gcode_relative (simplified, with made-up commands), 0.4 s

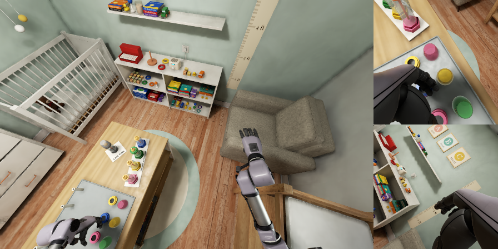R 408 -369 1163, 42 -38 -82, 89 2 45, 96, tips 15 -12 123, 26 105 124, 5 106 125, -16 106 122, -40 102 103. L 132 531 912, -64 10 -76, -69 37 63, 67, tips 15 -6 125, 24 -88 126, 5 -88 126, -11 -40 66, -27 -38 59. Base. Camera 224 -13 1800, 48 -9 -87, -19 -98 0

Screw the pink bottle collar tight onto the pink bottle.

T2 G91 G1 X-8.6 Y16.2 Z-11.6 A12.7 B-0.7 C25.5 S67.2
